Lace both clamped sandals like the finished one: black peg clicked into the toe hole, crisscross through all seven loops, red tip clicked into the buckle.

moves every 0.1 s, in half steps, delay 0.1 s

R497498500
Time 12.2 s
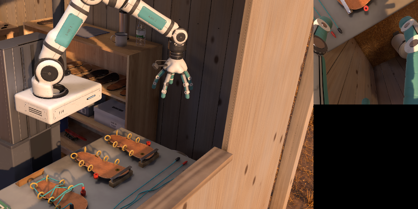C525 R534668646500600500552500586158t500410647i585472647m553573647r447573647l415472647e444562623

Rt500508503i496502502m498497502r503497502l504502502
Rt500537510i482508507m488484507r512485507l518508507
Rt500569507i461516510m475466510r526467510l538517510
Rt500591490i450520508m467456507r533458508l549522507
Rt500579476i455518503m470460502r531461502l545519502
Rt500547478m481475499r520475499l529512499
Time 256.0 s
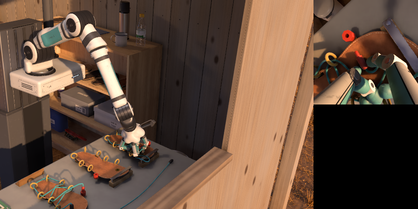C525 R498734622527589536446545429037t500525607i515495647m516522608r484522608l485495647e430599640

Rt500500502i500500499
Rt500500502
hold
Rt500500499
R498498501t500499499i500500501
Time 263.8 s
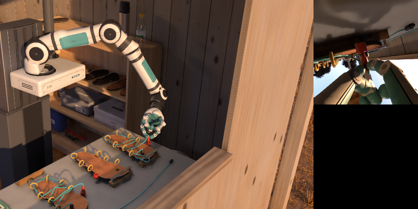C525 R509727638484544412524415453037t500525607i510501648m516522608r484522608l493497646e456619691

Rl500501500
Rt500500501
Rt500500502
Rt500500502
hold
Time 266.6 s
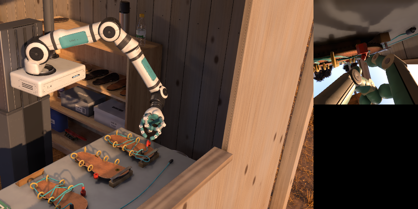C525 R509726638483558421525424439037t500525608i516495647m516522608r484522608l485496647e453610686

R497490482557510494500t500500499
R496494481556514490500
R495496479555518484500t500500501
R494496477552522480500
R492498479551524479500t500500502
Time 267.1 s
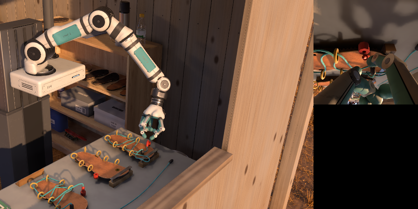C525 R509726634483591461510463408037t500525607i516495647m516522608r484522608l485496647e445598671

R493500480550526477500t500500502
R492500481549526476500
R492502481547526477500t500500499
R492504481549524480500t500499499
R493506483555520484500
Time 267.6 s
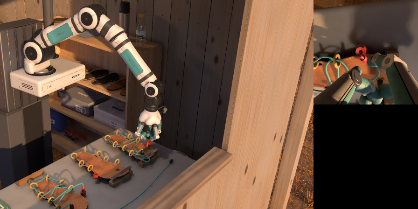C525 R508726630499600507484506402037t500526608i516495647m516522608r484522608l485496647e438596655

R495504486544514489500t500500499
R497502495523506494500
R497498502t500500501
hold
Rt500500502
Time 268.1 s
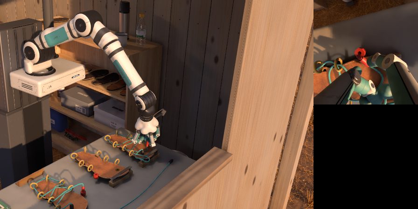C525 R508727629508595531477532408037t500525607i516495647m516522608r484522608l485496647e437600648

R497504500t500500501
R497510502502502499500t500500499
R495514503
R495516503
R497514502
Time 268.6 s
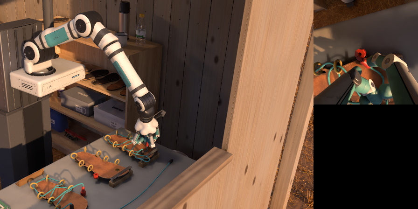C525 R508730629508595531477532408037t500525607i516495647m516522608r484522608l485496647e438601648

R498512501
R497508500t500500501
hold
Rt500500502
hold
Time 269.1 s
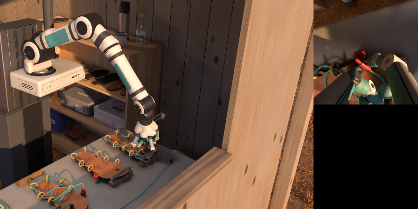C525 R507732629508595531477532408037t500525607i516495647m516522608r484522608l485496647e438603648

hold
Rt500500499i496501500l504501500
Rt500499499
hold
Rt500500499i497501500l504501500
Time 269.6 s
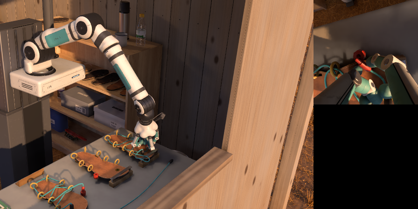C525 R507732629508595531477532408037t500525607i513496647m516522608r484521608l488496647e438603648

Ri497501500
hold
Rt500500501i497501500l504500499
Rt500500502l505500499
Rt500500503i496501499
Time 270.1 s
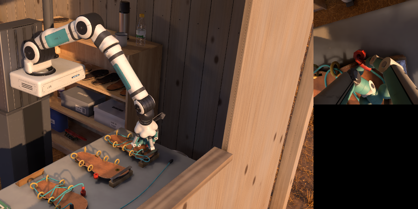C525 R507732629508595531477532408037t500525607i512496649m516522608r484522608l489497648e438602648

Ri494502497l507500497
hold
hold
R497496500
R497492500
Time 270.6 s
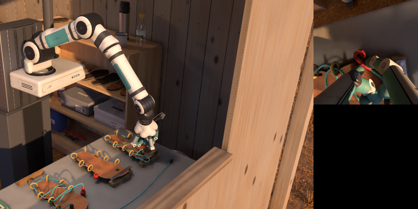C525 R507732629508595531477532408037t500526609i512497649m516522609r484522608l490497648e438602647

R497490502491504504500
R496490505480510509500
R497488507474512511500
R497488507475512513500
R497492502484506509500
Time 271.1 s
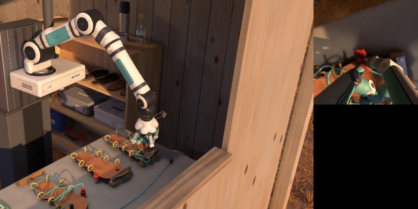C525 R507730630504598519470520407037t500526609i512497649m516522608r484522608l490496648e438599652

hold
R499498498
hold
R498498501497500500500
R500498507484494501500
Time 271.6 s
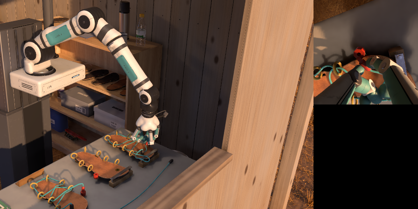C525 R507730630501599512467512406037t500526609i512497649m516522608r484522608l490496648e439598655

R503496515473488504500
R504496519466486504500
R505498518466486504500
R503500515472490505500
R501500512479498505500
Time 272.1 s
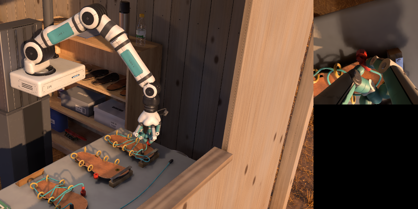C525 R508730633498599490476489403037t500526609i512497649m516522609r484522608l490496648e441595663

R499502506488500504500
R498502501
hold
hold
hold
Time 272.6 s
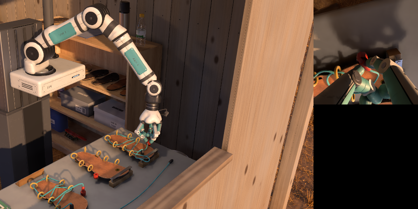C525 R509730634495598480478479405037t500526609i512497649m516522608r484522608l490496648e442596667

R497498500
hold
hold
Rt500499499i503496500l496499500
Ri502495500
Ri502494500
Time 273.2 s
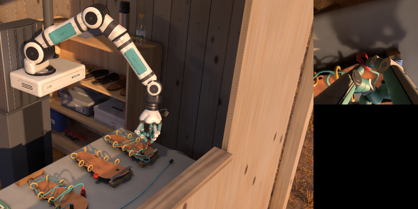C525 R509730634495598480478479405037t500525608i513496649m516522608r484521608l489496648e442596667

Rt500500499i503496500l498499501
Ri504500500l499500500
Ri503502500l498500500
Rt500500501i501503499l497499500
Rt500500502i499502499l497499500
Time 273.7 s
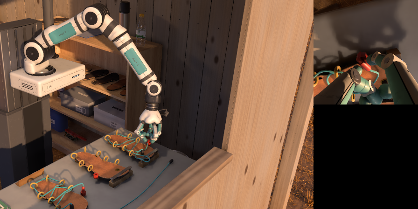C525 R509730634495598480478479405037t500525607i517493649m516522608r484521608l486495648e442596667

Ri498501498
Rl500500499
Rt500500498
Rt500499499l501500499
R497498500502500499500t500499499
R497498495512502496500t500500499
R494498492524506493500
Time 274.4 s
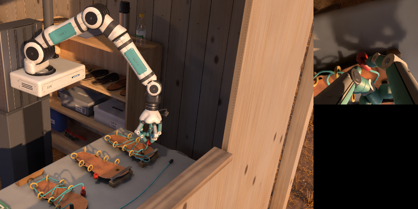C525 R509730634496598481478481404036t500525607i515495646m516522608r484521608l485495647e442596666

R495498489530506491500t500500501
R496498491531506493500
R496498491531506493500t500500502
R496500491530506491500t500500502
R495500489532504490500
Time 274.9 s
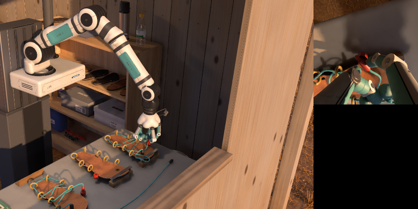C525 R508730633501600505472505404037t500525607i515495646m516522608r484522608l485495647e440597658

R495500489535502488500t500500499
R494502487538502488500
R495504489536502489500
R497504492529502489500t500500499
R498506497521500492500
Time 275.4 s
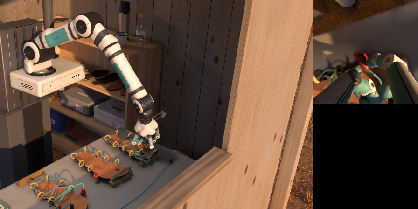C525 R508731631512592538472540413037t500525607i515495646m516522608r484522608l485495647e438603645

Rt500500501
R497500500
Rt500500502
Rt500500502
hold
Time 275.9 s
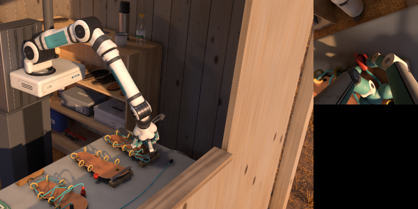C525 R508732631514589544473547416037t500525608i515495646m516522608r484522608l485495647e438605643

R498498497502492499500t500500499
R498498494502486499500t500499499
R498498494500490500500
Rt500500499
hold
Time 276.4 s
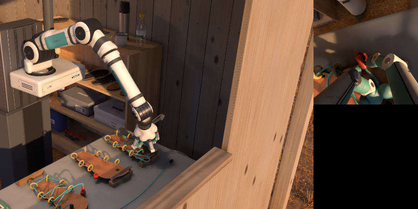C525 R508732630511588546479547414037t500525607i515495646m516522608r484522608l485495647e438607643

R497498500t500500501
Ri497501500l503501500
Rt500500502
Rt500500502i497501500l503501500
Ri497501500l503501500
Rt500500498i497501500l503501500
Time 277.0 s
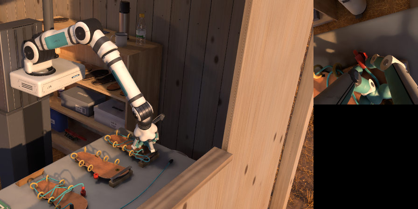C525 R508732630511588546479547414037t500525609i513496647m516522608r484522608l487496648e438607643

Rt500499499i497502500l503501500
Ri497502500l503501500
Rt500500499i496501500l504501500
Rl504501499
Rt500500501i495499499l507501497
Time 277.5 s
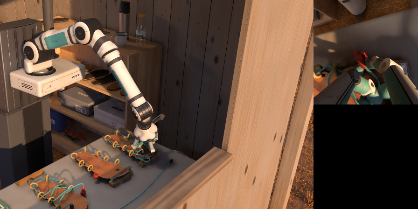C525 R508732630511588546479547414037t500525606i511497649m516522608r484522608l488497649e438607643

Ri493499497l509500496
hold
hold
R498490501491498501500t500500502i496500498
R498482504482498503500t500500499i494500497
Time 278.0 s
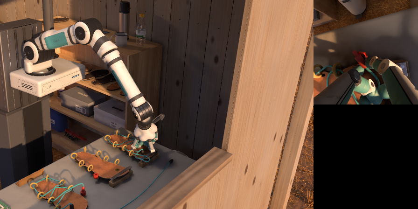C525 R508731629511589544479545413037t500525608i512497649m516522608r484522608l490497649e438606643

R500478507473498504500i493500496
R500478507466498504500i491500496
R500480507462496505500
R499482508460496506500
R500484510459496504500
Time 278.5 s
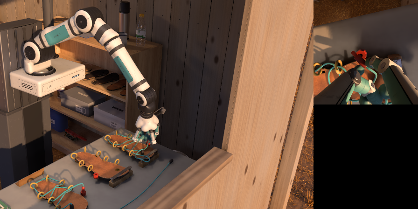C525 R508727631506599515480516403037t500525606i512496649m516522608r484522608l490497648e437595654

R500484510459496504500
R500486510459498504500
R500488510459498504500
R498490511459498504500
R500490510459500504500
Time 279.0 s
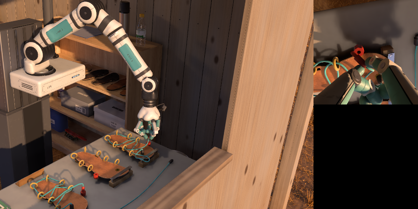C525 R509724632502598478483479404037t500525606i512496649m516522608r484522608l490497648e438590667

R499492508459500504500
R499494508456500504500
R497496510456500504500
R498496511458500503500
R498498511459500504500
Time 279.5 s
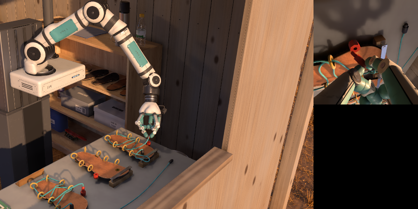C525 R509722634499582443484444419037t500525606i512496649m516522608r484522608l490497648e443593678

R500500510459502504500
R500502510458500503500
R499502513460500502500
R498504511460500502500
R499506508461500503500
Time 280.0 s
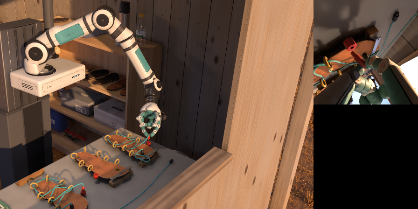C525 R509722637497556417486418445037t500525606i512496649m516522608r484522608l490497648e451605688

R497506507475500503500
hold
R496496498
hold
hold
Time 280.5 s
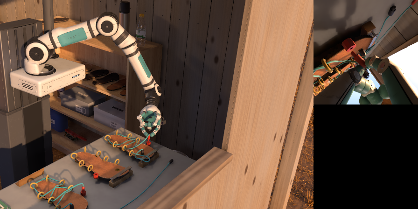C525 R509723637496546412487412454037t500525606i512496649m516522608r484522608l490497648e453610690

hold
R496500501499500491500
R494500499497500482500
R493500500498500480500
R493500500498500480500
R494502499498500487500
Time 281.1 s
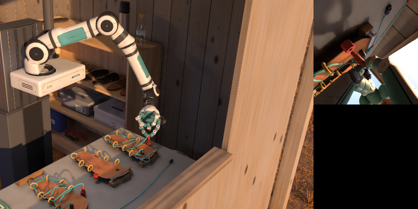C525 R509723637501545411477413456037t500525606i512496649m516522608r484522608l490497648e452609691

R496504498
hold
hold
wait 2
R496498498
R497498495
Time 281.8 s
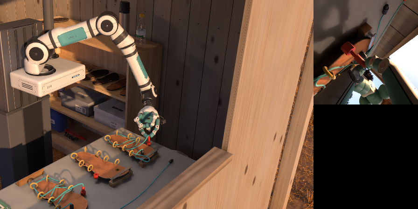C525 R509724637503545411474414456037t500525606i512496649m516522608r484522608l490497648e453609691

R498500497
R497502500
R497502500
R497500500
hold
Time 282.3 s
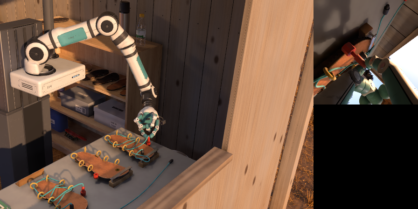C525 R508725637503545411474414456037t500525606i512496649m516522608r484522608l490497648e453610690

hold
R497502500t500500503
R497504500
R497506500
R497506500l507499497
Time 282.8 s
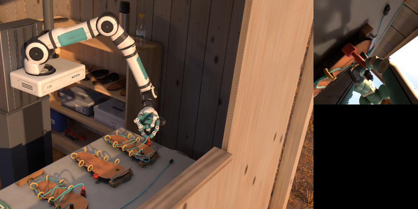C525 R508725637503544410474414456037t500525608i512497649m516522608r484522608l490498648e453610691

Ri492498496l506498497
Rl506497498
hold
hold
R496504501
